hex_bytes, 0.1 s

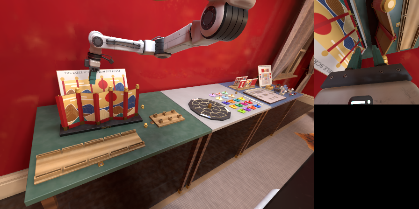R -331 317 784, -15 99 -8, 46 -1 -89, 34. Base. Camera 570, 6 47 88, 99 -13 0

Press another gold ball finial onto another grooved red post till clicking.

91F7D38578058227FDA41800800800
